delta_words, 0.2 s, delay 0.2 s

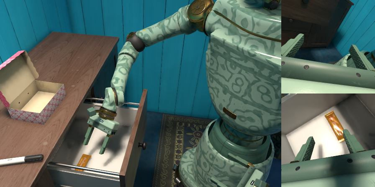R -177 719 576, -38 73 -57, -85 -4 52, 69. L 307 749 501, -71 7 70, 67 -21 71, 110. Camera 809, 0 62 78, 100 0 0

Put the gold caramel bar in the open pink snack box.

R left 3 down 9 ccw 1 L right 0 tipaway 0
